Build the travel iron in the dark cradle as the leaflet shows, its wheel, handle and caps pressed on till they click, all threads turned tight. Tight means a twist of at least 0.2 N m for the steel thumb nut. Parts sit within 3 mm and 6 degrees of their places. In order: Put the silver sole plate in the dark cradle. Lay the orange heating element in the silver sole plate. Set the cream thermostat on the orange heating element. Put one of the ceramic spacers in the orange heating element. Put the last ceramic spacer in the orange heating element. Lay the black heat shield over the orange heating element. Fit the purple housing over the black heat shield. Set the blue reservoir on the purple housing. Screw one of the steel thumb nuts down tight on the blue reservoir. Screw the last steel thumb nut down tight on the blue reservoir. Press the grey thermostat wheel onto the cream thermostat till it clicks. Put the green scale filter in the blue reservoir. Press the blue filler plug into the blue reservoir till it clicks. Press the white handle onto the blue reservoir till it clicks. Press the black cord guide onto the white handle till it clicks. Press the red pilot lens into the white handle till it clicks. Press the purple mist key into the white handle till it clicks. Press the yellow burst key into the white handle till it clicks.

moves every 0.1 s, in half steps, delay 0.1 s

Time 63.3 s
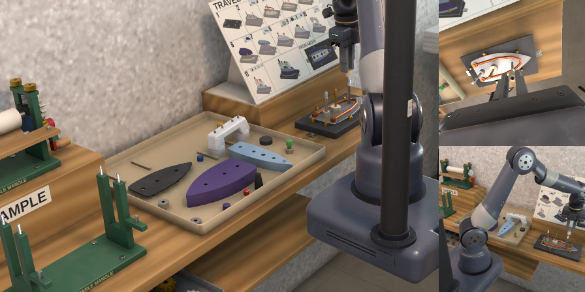C525 R574678730500600499567500575017e578582654

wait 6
R500510497
R500522497
R500528497
R501528499
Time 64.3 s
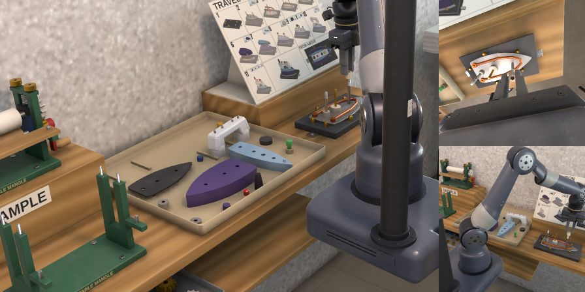C525 R574680729500600500567500575017e578583655

R500526500
R501520499
R500512497
hold
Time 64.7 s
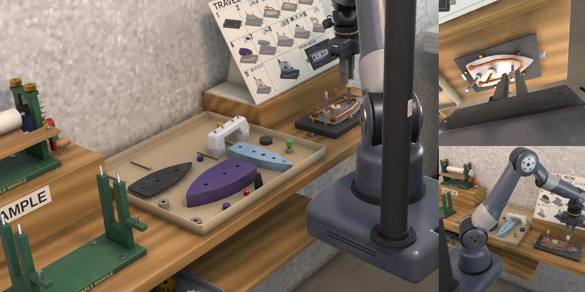C525 R574686729500600499567500575017e577584657

hold
hold
R500508500
R500520500
R500534500
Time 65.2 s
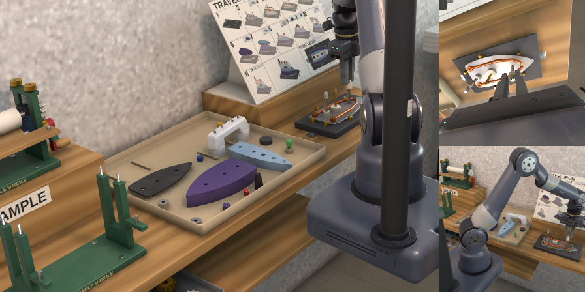C525 R574688729500600500567500575017e577585658

R500540497
R500542497
R501534499
R500524500
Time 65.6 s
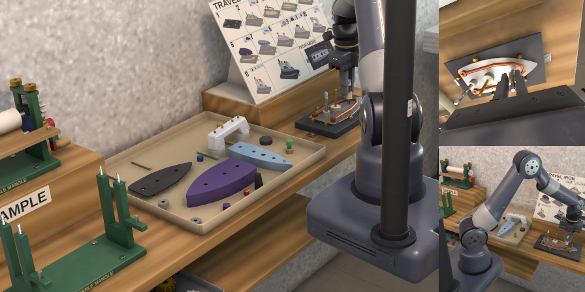C525 R574696729500600499567500574017e577588661

R500516500
R500508497
R500504497
hold
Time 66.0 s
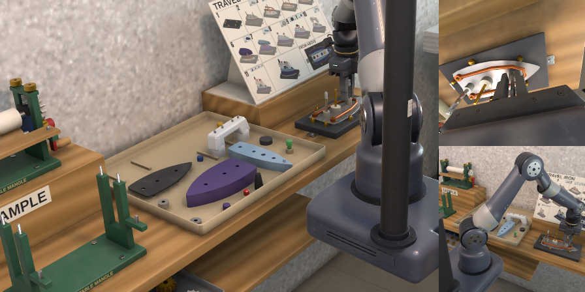C525 R574699730500600500567500575017e577589663

R500504497500500500500
hold
hold
R500504497500500500514
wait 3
